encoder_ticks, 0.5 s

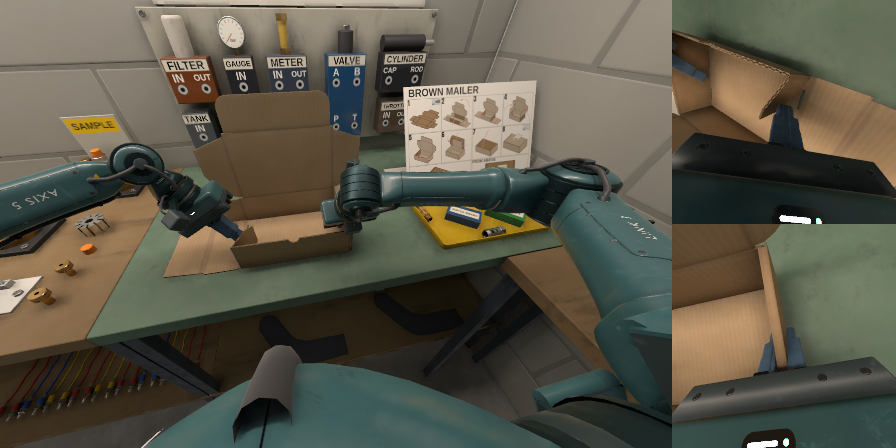R joints 83 39 -89 116 -131 84 -101, 506 -124 29, 56 -3 -83, 0 -100 3, 9. L joints 88 45 -88 95 -71 68 -134, 488 112 49, -1 -50 -86, 0 86 -50, 0. Torso joints 283. Base. Head -13 42. Camera 110 -18 397, 72 -16 -67, -22 -98 0
2990,2487,1036,3365,563,3001,898,9,3046,2560,1042,3131,1244,2820,524,0,283,0,0,2048,1905,2530

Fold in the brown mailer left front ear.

2996,2472,1028,3351,576,3024,884,0,3067,2549,1020,3238,1206,2772,644,0,280,0,0,2048,1905,2530
